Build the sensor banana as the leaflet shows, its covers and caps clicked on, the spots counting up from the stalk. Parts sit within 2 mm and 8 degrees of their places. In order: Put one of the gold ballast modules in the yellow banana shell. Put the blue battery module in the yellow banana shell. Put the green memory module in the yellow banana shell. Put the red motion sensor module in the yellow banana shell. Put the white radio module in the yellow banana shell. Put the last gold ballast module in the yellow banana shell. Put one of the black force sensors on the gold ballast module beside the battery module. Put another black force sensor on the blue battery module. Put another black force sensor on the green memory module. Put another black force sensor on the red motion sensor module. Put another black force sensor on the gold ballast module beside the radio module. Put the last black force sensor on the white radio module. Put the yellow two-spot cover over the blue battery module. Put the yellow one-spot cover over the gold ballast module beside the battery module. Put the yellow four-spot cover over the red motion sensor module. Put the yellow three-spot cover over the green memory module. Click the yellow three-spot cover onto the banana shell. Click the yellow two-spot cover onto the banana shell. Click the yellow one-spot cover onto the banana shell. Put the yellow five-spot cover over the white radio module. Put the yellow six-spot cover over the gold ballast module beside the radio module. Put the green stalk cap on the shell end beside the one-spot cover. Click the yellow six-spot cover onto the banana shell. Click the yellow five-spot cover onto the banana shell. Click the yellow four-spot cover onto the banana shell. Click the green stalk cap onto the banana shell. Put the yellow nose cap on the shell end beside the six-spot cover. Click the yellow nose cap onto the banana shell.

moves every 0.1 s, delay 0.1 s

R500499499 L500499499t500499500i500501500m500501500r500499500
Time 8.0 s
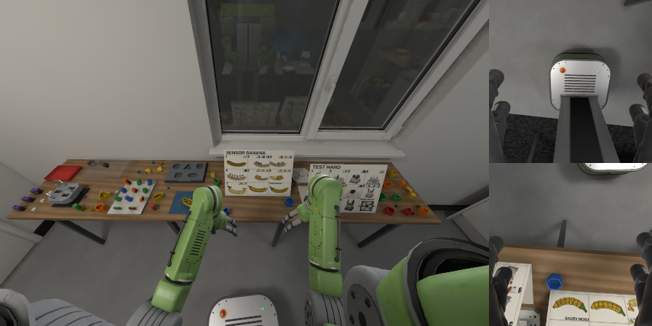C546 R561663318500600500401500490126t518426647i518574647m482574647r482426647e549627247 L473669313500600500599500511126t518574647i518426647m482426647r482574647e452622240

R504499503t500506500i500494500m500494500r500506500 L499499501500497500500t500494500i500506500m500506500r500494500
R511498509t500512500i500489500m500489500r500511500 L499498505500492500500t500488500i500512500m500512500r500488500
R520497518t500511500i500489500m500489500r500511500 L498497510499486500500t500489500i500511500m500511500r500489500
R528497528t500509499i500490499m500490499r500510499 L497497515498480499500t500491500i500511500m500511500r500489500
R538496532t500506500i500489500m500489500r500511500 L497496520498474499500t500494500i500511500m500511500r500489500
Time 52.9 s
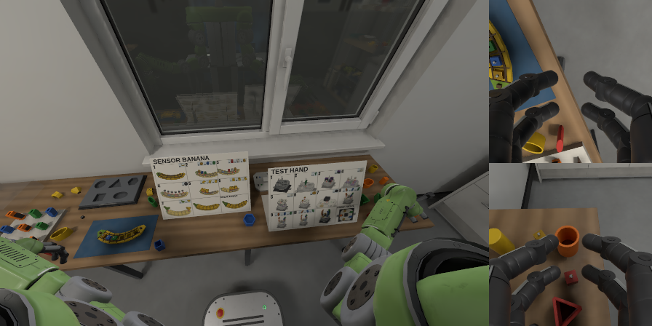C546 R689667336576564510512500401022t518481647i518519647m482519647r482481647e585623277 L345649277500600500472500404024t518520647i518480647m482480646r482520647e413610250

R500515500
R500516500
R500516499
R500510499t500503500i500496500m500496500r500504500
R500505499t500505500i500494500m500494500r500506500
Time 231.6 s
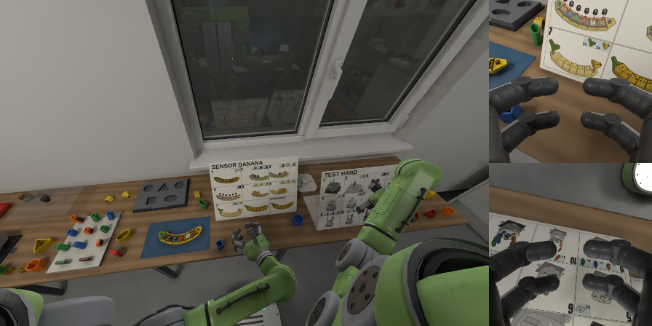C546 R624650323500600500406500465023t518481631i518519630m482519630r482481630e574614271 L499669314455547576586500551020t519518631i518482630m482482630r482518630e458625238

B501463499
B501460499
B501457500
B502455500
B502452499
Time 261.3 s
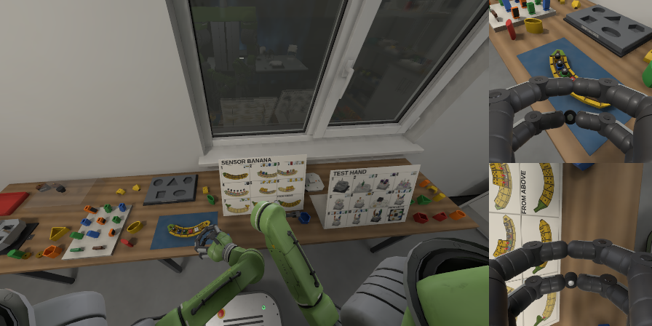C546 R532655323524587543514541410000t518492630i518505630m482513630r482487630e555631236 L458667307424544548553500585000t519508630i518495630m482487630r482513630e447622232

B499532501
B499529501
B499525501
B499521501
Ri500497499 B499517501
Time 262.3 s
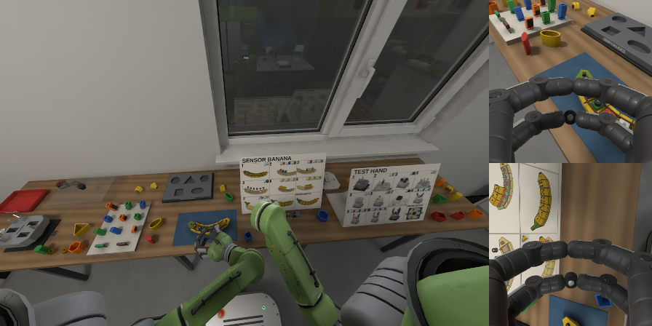C546 R532655323524587543514541410000t518492630i518504630m482513630r482487630e555631236 L458667307424544547553500585000t519508630i518495630m482487630r482513630e447622232

hold
hold
hold
L493502503498498497500
L485504507497495494500
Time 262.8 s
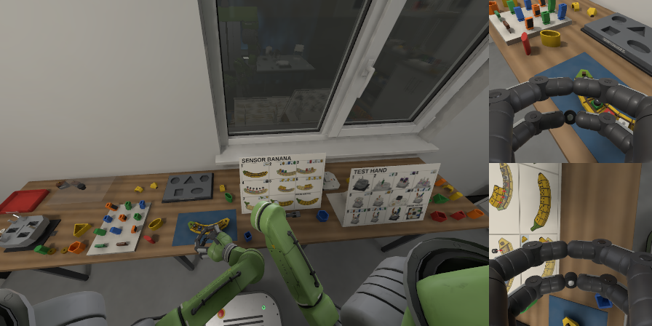C546 R532655323524587543514541410000t518492630i518504630m482513630r482487630e555631236 L457667307424546546552500586000t519508630i518495630m482487630r482513630e446622232

L478506511495491490500
L476508515493489487500t500498500
L479510522493486485500
L487511527494484483500t500498499
L502509529495483482500
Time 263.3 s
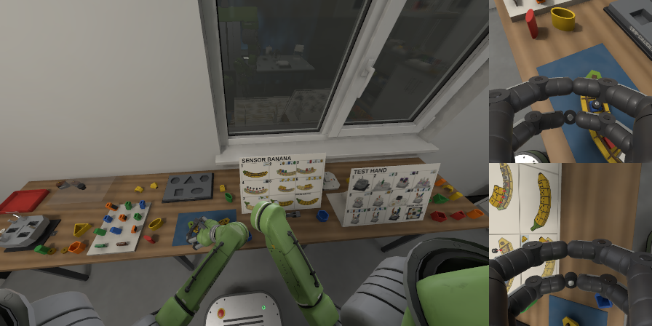C546 R532655323524587543514541410000t518492630i518504630m482513630r482487630e555631236 L446673317430568522530500595000t519508631i518495631m482487630r482513630e452624237

L516507528496483483500
L523508519498485485500
L522510508499488488500
L513512502500492493500
L505512499t500499499i500502498
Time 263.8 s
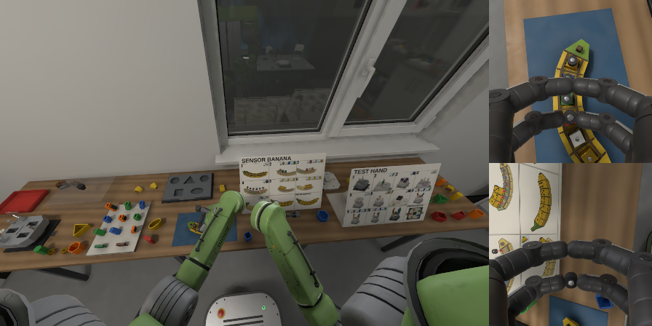C546 R532656322524587543514541410000t518492630i518504630m482513630r482487630e554631236 L456679325445583503505500600000t519508630i518495631m482487630r482513630e459623253

L501507498
L500502499500500499500
L500500500500500499500
hold
hold
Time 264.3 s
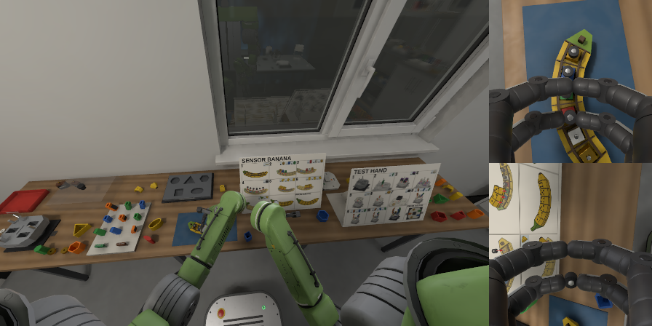C546 R532656323524587543514541410000t518492630i518504630m482513630r482487630e555631236 L456682325446584502505500600000t519508630i518495630m482487630r482513630e459624253

L500506498
L500512498500501500500
L500514499
Ri500499498 L500512499i500502499
L500507499t500502500i500498500m500501499r500499499
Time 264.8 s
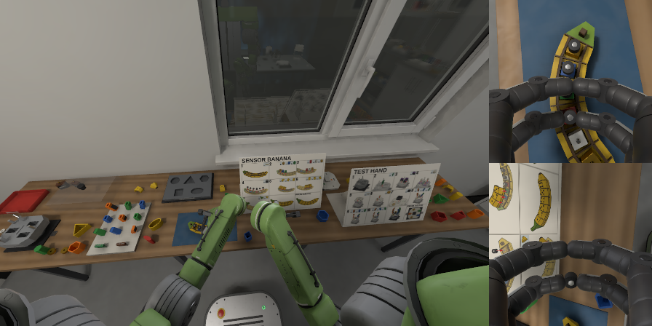C546 R532656323524587543514541410000t518492630i518505630m482513630r482487630e555631236 L456687325445584503505500600000t519508630i518495630m482487630r482513630e459626253

Lt500508501i500490501m500496500r500503500
Ri500498499 Lt500511502i500486501m500494501r500506501
Lt500508500m500493501r500507501
Lm500496500r500507501
Lm500498500r500504501
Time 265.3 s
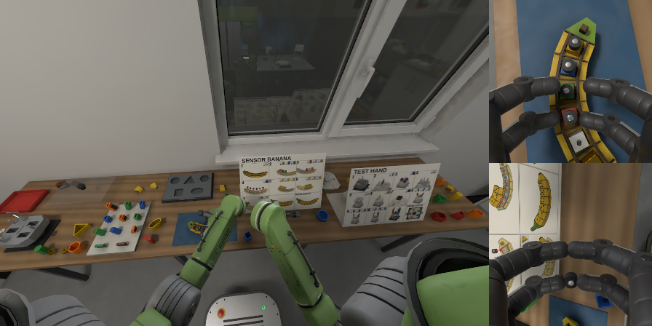C546 R532656323524587543514541410000t518492630i518505630m482513630r482487630e555631236 L456688324446584503505500600021t519519631i518482631m482481631r482519630e459627253

Lt500501500r500501500
Lr500499500
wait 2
L499490500501499499500
R499500499 L496480501501497499500
R492504501499498502500 L488473503500492498500
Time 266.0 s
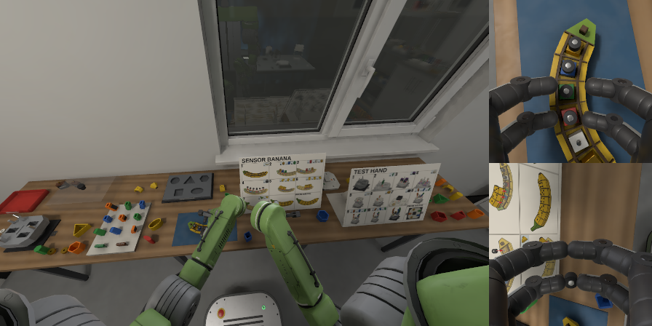C546 R532656323524587543514541410000t518492630i518505630m482513630r482487630e555631236 L456685325446584503504499600023t519520631i518481631m482480631r482520631e459625253

R483509503498495504500t500502500i500497499 L479468506500487497500
R473514505496491505500 L469466510501480495500
R464518507493489506500 L459469513501474494500
R456519509491487505500 L451475514501474492500
R451519510489486503500 L448484513502477490500
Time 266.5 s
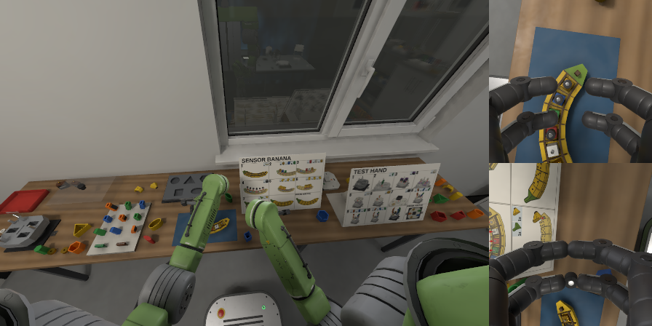C546 R518663326511592538524534409000t518492630i518505630m482513630r482487630e549633244 L440669330456589487470499595023t519520631i518481631m482480631r482520631e454617263

R449518510488486500500t500501499 L451496508502486488500
R449516509488486498500 L456506502502495488500
R450516508488486497500i500498499 L468509498502500491500
R452517508488487496500 L480509497502502494500
R459519507490488496500 L491505498501502497500
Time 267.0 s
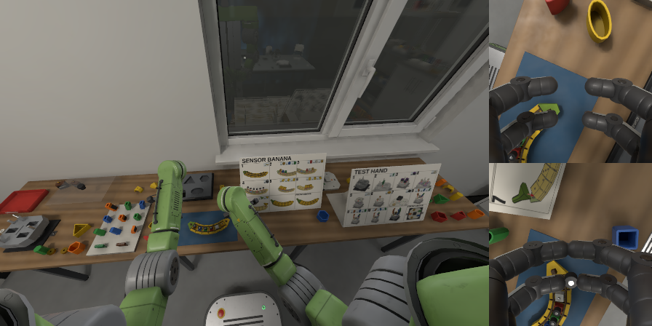C546 R491673330508598518548512413000t518492630i518505630m482513630r482487630e532630264 L419670332478596484455505589023t519520631i518481631m482480631r482520631e445617266

R467521506492490497500
R479520503495494499500
R490516501498497500500
R498509499
R501502499
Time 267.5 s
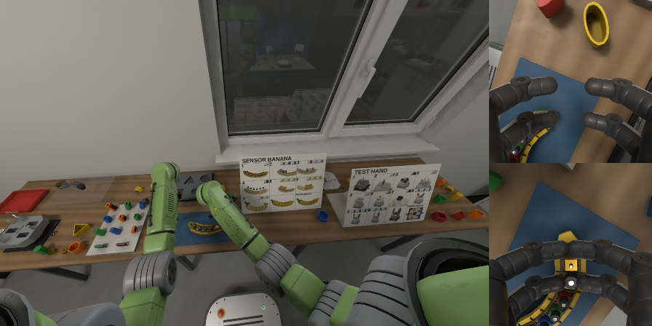C546 R478684332512599508559499419000t518492630i518505630m482513630r482487630e523628271 L417671331479597484456505590023t519520631i518481631m482480631r482520631e445618266

hold
hold
hold
hold
hold
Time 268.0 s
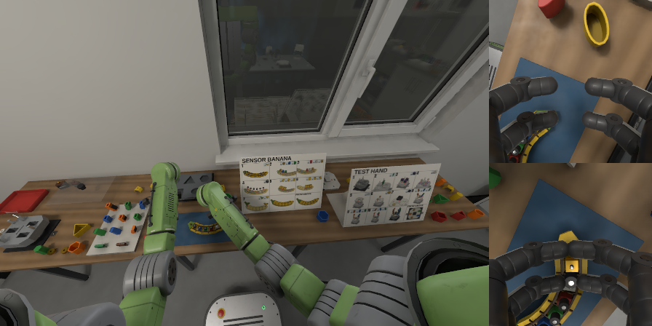C546 R478684332511599508559500419000t518492630i518505630m482513630r482487630e524628271 L417671332479597484456505590023t519520631i518481631m482480631r482520631e445618266

L502498499
hold
hold
hold
R501506499
R501512499
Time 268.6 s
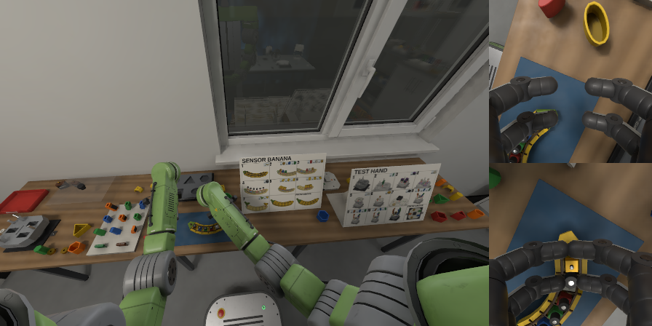C546 R478685332511599508559500419000t518492630i518505630m482513630r482487630e524629271 L417670332479597484456505590023t519520631i518481631m482480631r482520631e445618266

R501513499
R501511499
R501506499t500498499i500502499m500500499r500500499
Rt500492501i500510500m500503500r500496500
Rt500489502i500514500m500506500r500494500
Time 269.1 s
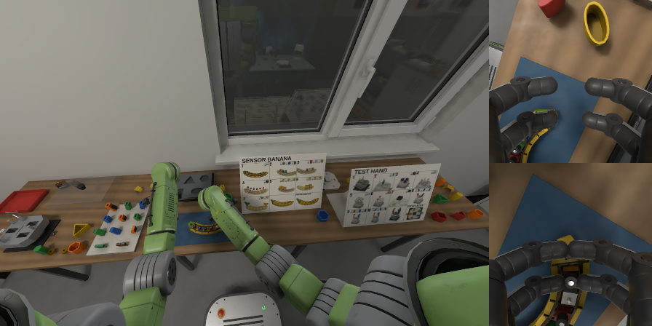C546 R478690332511599508559500419003t518489630i518508630m482514630r482486630e524630271 L417670332479597484456505590023t519520631i518481631m482480631r482520631e445618266

Rt500492501i500512501r500494501
R500499499500501500500r500497501
Rt500499499
hold
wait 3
R501496500e500496500 L501496500e500493501
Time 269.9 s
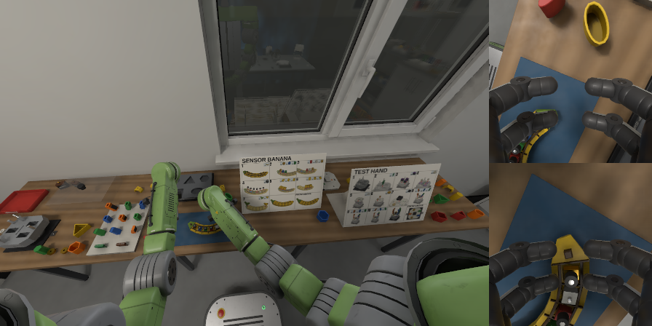C546 R478690332512599508558500418023t518481630i518519630m482519630r482481631e524630271 L417670332479597484456505590023t519520631i518481631m482480631r482520631e445618266

R501489500e500489500 L501489500e500486501
R501481499e500482500 L501482499e500481501
R501477498e500478500 L501476498e500478501
R501472499e500475501 L501471498e500475501
R501472499e500475501 L500471499e500475501
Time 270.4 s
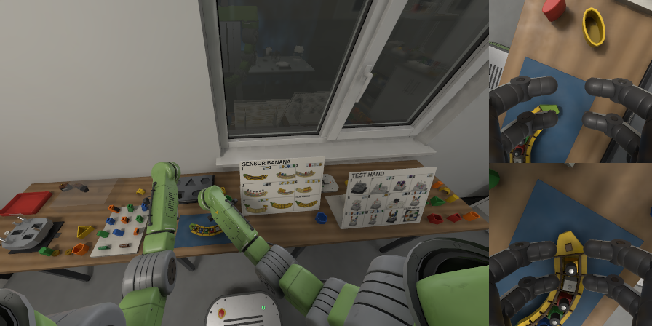C546 R478690332512599508558500418023t518481630i518519631m482519630r482481631e524629271 L418670332479597484456505590023t519520631i518481631m482480631r482520631e445615266

R501474500e500477501 L500475499e499476502
R501479500e500479501 L501479499e500479501
R500479500e500479501 L501479499e500480501
R500480499e500479500 L501479499e500480501
R501479499e500479500 L501479499e500479501
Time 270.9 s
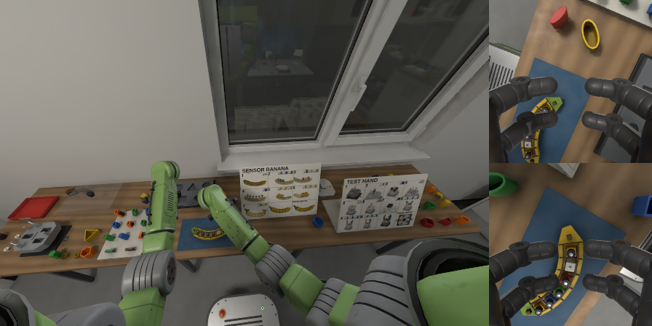C546 R478688332511599508558500418023t518481630i518519631m482519630r482481631e524628271 L417669332479597484456505590023t519520631i518481631m482480631r482520631e445615266

R501479498e500479500 L501480499e500479501
R501483499e500480500 L501484499e500482501
R501491499e500487501 L501490499e500489501
hold
hold
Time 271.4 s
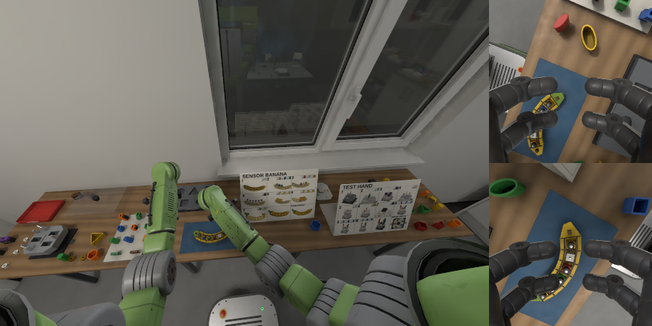C546 R478690332512599508558500418023t518481630i518519631m482519630r482481631e524630271 L417670332479597484456505590023t519520631i518481631m482480631r482520631e445617266

hold
hold
hold
Rt500498502i500502502m500502502r500498502
Rt500488510i500513511m500514511r500487511 L501499499
Rt500469517i500533518m500533518r500467517
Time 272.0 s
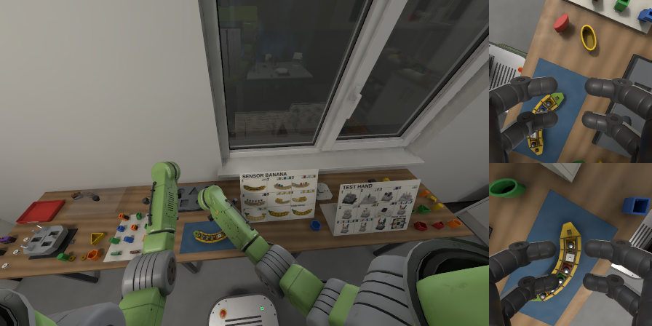C546 R478690332512599508558500418030t518477634i518523635m482523634r482477635e524630271 L417670332479597484456505590023t519520631i518481631m482480631r482520631e445617266

Rt500458514i500542514m500542514r500458514
Rt500463505i500536505m500536505r500464505
Rt500476498i500524498m500524498r500476498
Rt500488498m500512498
Rt500495499
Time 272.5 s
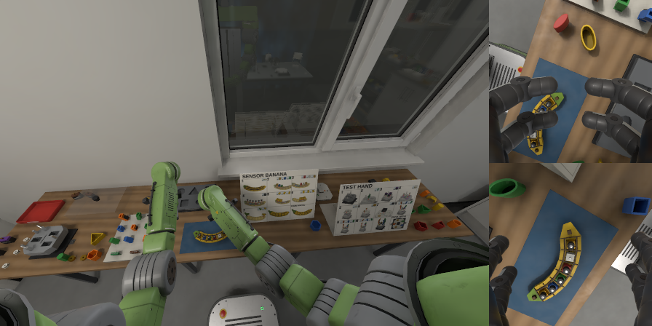C546 R478690332512599508558500418126t518427647i518572647m482572647r482428647e524630271 L417670332479597484456505590023t519520631i518481631m482480631r482520631e445617266

hold
R502498500t500507500i500497500m500496500r500503500
R508494502500504501500t500514500i500491500m500491500r500509500
R517490504501509501500i500488500m500489500r500512500
R526484507501515500500t500508500i500489500m500489500r500511500
R534479509501519501500t500505500i500489500m500489500r500511500 L503498499
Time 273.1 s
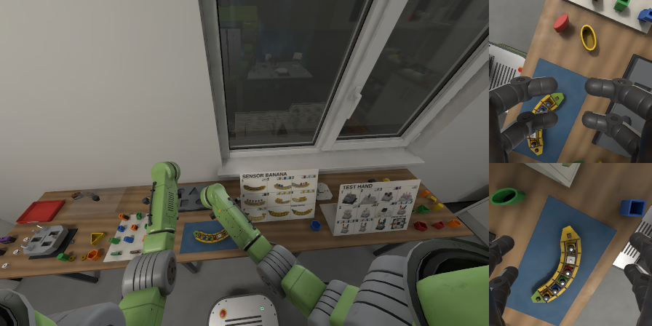C546 R483687334511599508550501413107t518439647i518563647m482563647r482437647e527630271 L417670332479597484456505590023t519520631i518481631m482480631r482520631e445617266

R541474511501523502500t500504500i500489500m500489500r500511500 L509497501502498501500
R545472512501526502500t500504500i500489500m500489500r500511500 L517494502504496502500
R546470512501527503500t500506500i500489500m500489500r500511500 L527490503507494504500
R547469511501527505500t500508500i500489500m500489500r500511500 L534487503510492505500
R547469510502527506500t500508500i500489500m500489500r500512500 L541482499513491504500
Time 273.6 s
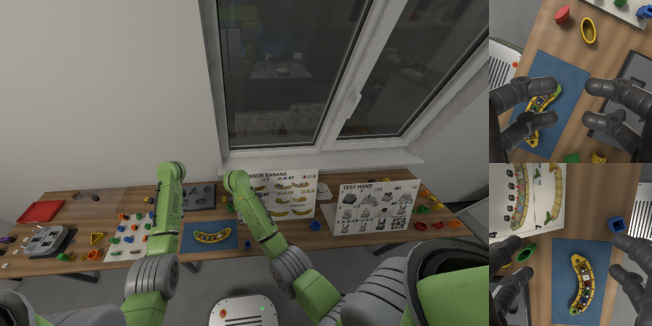C546 R505672340508600505506505400083t518447647i518546647m482546647r482454647e536627270 L426667333476597491450496586023t519520631i518481631m482480631r482520631e449618262

R546469509503527507500t500508500i500489500m500489500r500512500 L544476494517490503500
R544469507504527509500t500509500i500495500m500490500r500505500 L541472488520491502500
R544469507506526509500t500509500i500495500m500495500r500505500e517495495 L535471483520493500500
R542469506508525509500t500510500i500496500m500496500e516495491 L526473481518496499500
R538471505509523510500t500501500i500495499m500495499r500505499 L517478482516498499500
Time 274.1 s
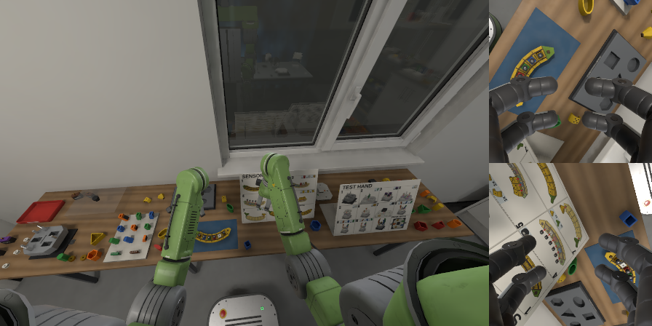C546 R529655346495599513456510411057t518461647i518535647m482533647r482466647e545625268 L447653329471594520438466571023t519520631i518481631m482480631r482520631e452623244

R532476504509519509500t500504499i500489498m500490498r500511498 L510484485511499499500
R526480503509516507500t500504500i500499500m500500499r500501500 L505490490507500499500
R519486502507511505500t500505500i500497500m500498500r500503500 L502495496
R512490501505507503500i500504501m500505501r500495501
R505495500 L500500499500500500500
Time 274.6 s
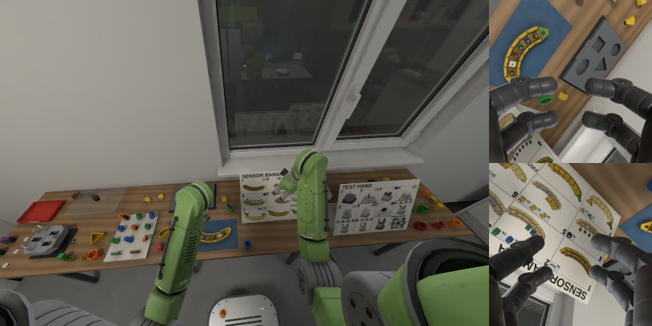C546 R543644348487594531430513430044t518468647i518528646m482528646r482472646e550628265 L451646325472590534437456564023t519520631i518481631m482480631r482520631e451625237

R501498499501501500500
Rr500499500
hold
hold
hold
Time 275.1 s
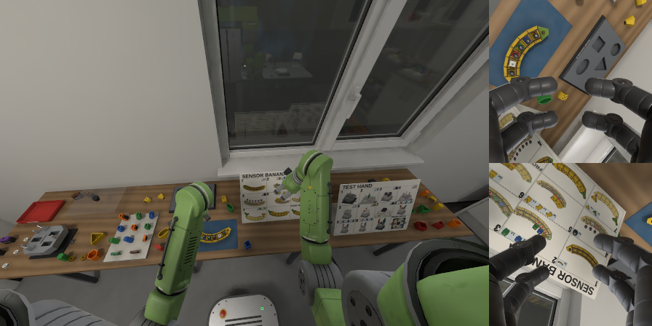C546 R544643348487594533429514431046t518469647i518531647m482531647r482469647e550628264 L451647325472590534437456564023t519520631i518481631m482480631r482520631e451625237

L499500499
hold
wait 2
B500498500
B501494499
B503488499
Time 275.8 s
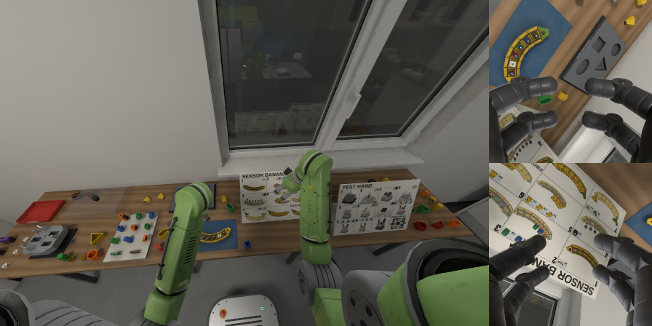C546 R544643349487594533429514431046t518469647i518531647m482531647r482469647e551628265 L451647325472590534437456564023t519520631i518481631m482480631r482520631e452625237

B504482498
B505476498
B506471497
B508465497
B509460496
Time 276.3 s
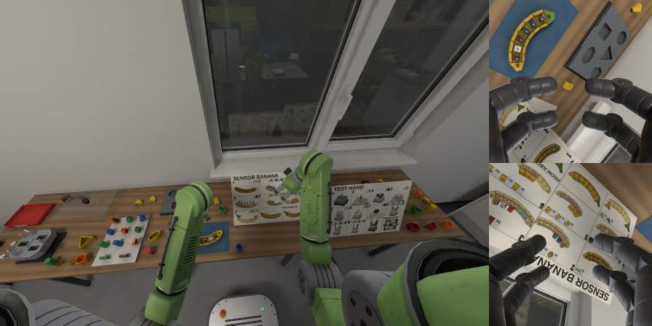C546 R544643349487594533429514431046t518469647i518531647m482531647r482469647e550628265 L451647325472590534437456564023t519520631i518481631m482480631r482520631e452625237

B510456496
B510452495
B511448495
B512445494
B512441494
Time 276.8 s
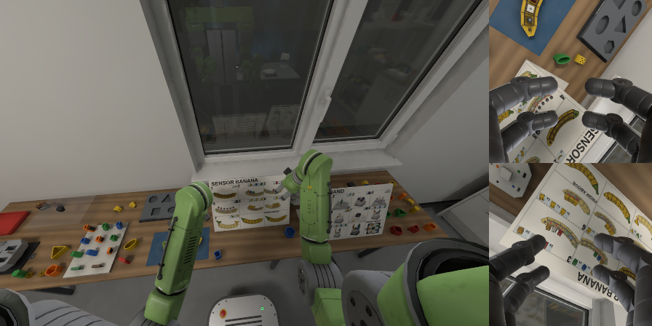C546 R544643349487594533429514431046t518469647i518531647m482531647r482469647e550628265 L451647325472590534437456564023t519520631i518481631m482480631r482520631e452625237

B513439494
B513438494
B514436494
B514435494
B514435494
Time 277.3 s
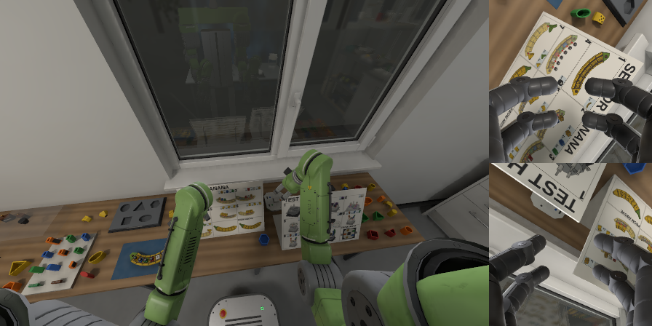C546 R544643348487594532429514431046t518469647i518531647m482531647r482469647e550628264 L451647325472590534437456564023t519520631i518481631m482480631r482520631e451625237

B513436494
B513437494
B513439494
R499499498 B513440494
B512443494
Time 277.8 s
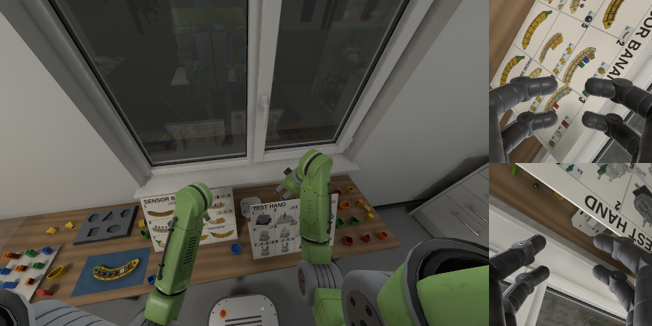C546 R544643348487594533429514431046t518469647i518531647m482531647r482469647e549628264 L451647325472590534437456564023t519520631i518481631m482480631r482520631e451625236

B511446494
B511450495
B510454496
B509459496
B508463496
